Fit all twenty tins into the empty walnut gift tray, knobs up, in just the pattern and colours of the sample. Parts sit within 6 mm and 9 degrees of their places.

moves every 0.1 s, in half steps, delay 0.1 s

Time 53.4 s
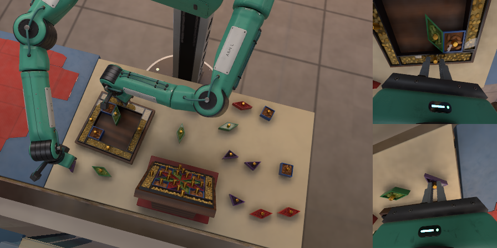C571 R393780302500600500407500536011e390687387 L443777368499600501418499558024e528698335

R503466502 L582476463500510500500
R509460504500498500500 L599490455501510498500e593476463
R513458509500494500500 L600498453501510498500e597474468
R522462517500490500500 L600502453500512500500e599476477
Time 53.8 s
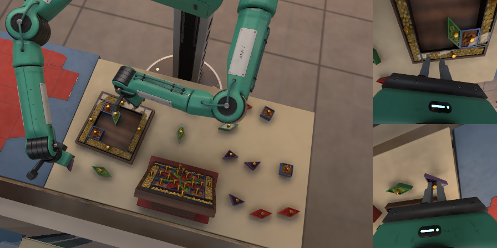C571 R393771302500600500407500536011e386682388 L458769360499600500422499562024e543693327

R531466523500486500500 L600502453500512500500e602476483
R538476525500484500500 L600500453500512500500e601472488
R542486527502484501500 L603502453499510497500
R543494529503482499500 L601502452499510497500
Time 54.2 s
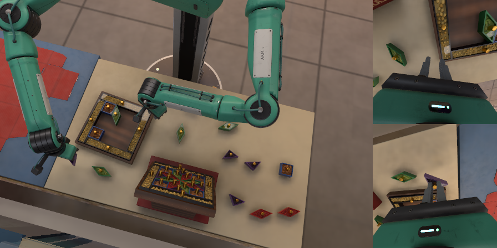C571 R399764306500600499404500527011e380677391 L480769350498600500428498569024e566687323

R542498527501482498500 L601502452500512500500
R542500527500482500500 L600502453500512500500e598468512
R543500529500482500500 L602500454499512497500e593464515
R542500530500482500500 L600500453499512497500e591468522
